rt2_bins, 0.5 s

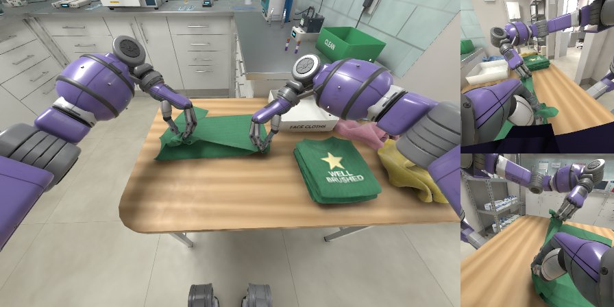R 496 -104 853, -47 -1 -88, -3 100 0, 0, tips 15 49 121, 22 55 126, 4 58 126, -12 51 122. L 510 143 889, -48 -2 -88, -3 100 0, 2, tips 16 -41 122, 21 -59 125, 4 -59 125, -12 -55 122. Base. Head 0 52. Camera 188 0 1205, 62 0 -78, 0 -100 0

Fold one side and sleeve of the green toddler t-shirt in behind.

0 139 126 120 128 144 128 255 128 128 128 128 128 128 128 128 128 128 128 128 149 131 109 128 144 129 255 128 128 128 128 128 128 128 128 128 128 128 128 128 128 128 128 128
